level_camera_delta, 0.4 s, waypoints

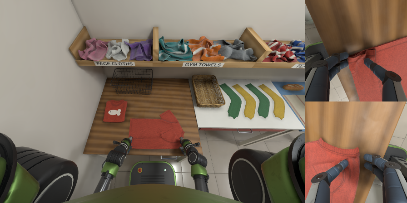R 218 886 182, 1 98 20, 27 19 -94, 36, tips 0 -27 146, 12 26 147, -12 26 147. L -171 886 188, 0 98 20, 33 -19 92, 37, tips 0 27 145, 12 -27 147, -12 -26 147. Base. Head 0 57. Camera 1680, 0 84 54, 100 0 0

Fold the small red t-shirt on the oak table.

R500496501500500500499t500500500i500500500m500500500 L500497500500500500499t500500500i500500500m500500500 E500500
